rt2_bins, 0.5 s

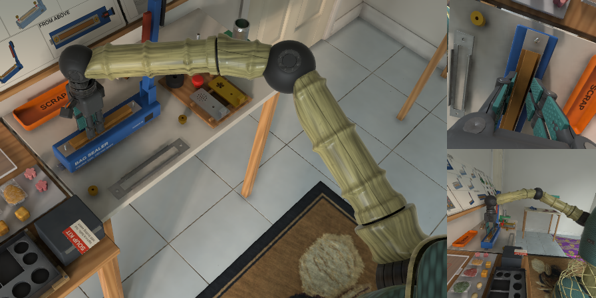R 941 -238 96, 0 -1 -100, 97 -24 0, 30. Base. Camera 307 359 1172, 22 -55 -81, -86 -50 10

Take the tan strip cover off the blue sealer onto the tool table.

0 128 128 120 128 128 128 188 128 128 128
